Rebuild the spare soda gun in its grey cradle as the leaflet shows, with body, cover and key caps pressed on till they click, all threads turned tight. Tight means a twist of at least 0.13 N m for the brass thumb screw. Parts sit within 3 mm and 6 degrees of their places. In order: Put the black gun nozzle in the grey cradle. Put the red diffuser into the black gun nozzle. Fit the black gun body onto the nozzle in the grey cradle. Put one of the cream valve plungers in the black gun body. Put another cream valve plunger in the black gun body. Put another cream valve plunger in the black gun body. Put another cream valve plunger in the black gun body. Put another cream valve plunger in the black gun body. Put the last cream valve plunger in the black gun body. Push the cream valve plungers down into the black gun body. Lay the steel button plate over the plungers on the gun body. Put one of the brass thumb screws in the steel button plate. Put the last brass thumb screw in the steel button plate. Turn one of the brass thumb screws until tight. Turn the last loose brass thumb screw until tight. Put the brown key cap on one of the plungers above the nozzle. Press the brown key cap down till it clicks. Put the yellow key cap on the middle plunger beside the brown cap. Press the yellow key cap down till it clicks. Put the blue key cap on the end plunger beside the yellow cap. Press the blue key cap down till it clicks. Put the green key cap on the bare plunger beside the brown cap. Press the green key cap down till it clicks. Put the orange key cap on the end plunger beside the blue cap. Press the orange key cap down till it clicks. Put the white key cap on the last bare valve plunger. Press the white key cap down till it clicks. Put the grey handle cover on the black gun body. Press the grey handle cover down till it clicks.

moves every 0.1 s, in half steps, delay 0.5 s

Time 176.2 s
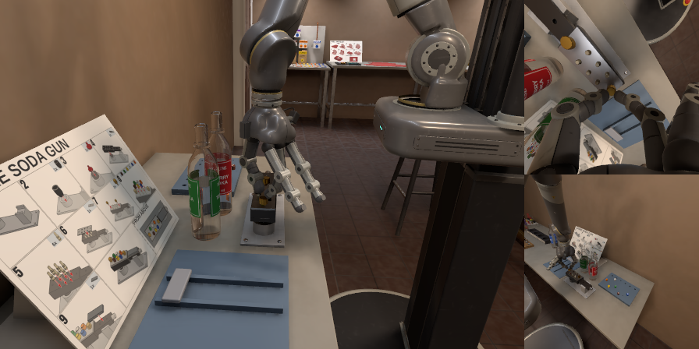C523 R500577424500600500578500437007t500484676i530623659m500514679r470623659e542430468

R501512498500528500500
R500506500500580500500
R499506502500604500500
R500506500500608500500
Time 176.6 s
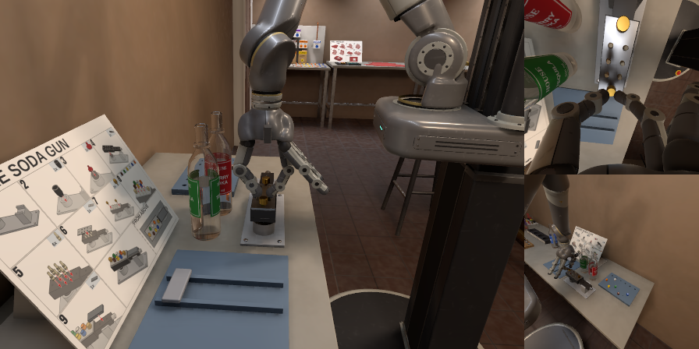C523 R500578424500600500599500511007t500484676i530623659m500514679r470623659e538434475

R502506501500610500500
R501506502500610500500t500499500
R501506502501610498500m500500499
R500506500501614498500
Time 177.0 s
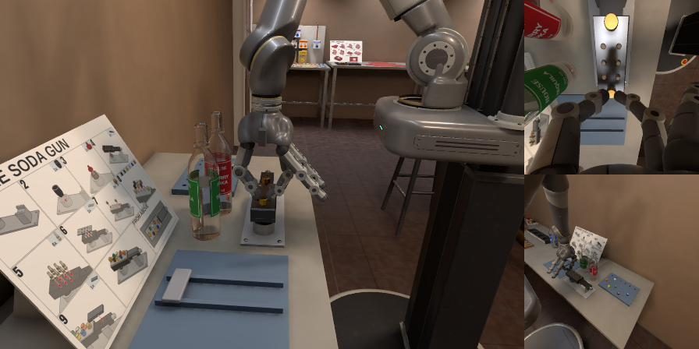C523 R499580424500600500599500489007t500484676i530623659m500514678r470623659e537434473

R500506500500616500500
R502504501500614500500t500499500m500500501
R501504502500614500500t500503499i500501499m500496499r500501499
R500506500500616500500t500505498i500499501m500494498r500499501
